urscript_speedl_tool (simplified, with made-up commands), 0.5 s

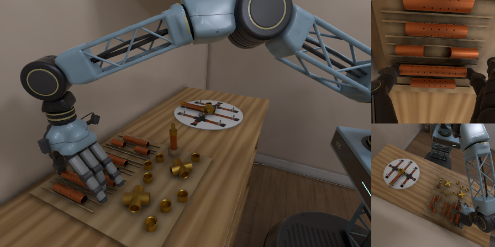R -287 397 430, 0 100 -1, 90 0 -43, 132, tips 0 -79 176, 30 111 168, 0 77 179, -30 111 168. Base. Camera 437, 0 47 88, 100 -1 0

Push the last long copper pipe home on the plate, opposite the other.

speedl(in_tool([0.068, 0.012, -0.145, 0.01, 0.00, 0.19]), a=5)
rq_move(59)
set_thumb([0.000, 0.000, 0.000])
set_index([0.000, -0.018, 0.011])
set_middle([0.000, -0.002, 0.000])
set_ring([0.000, -0.018, 0.009])
set_base([0.000, 0.000, 0.000])
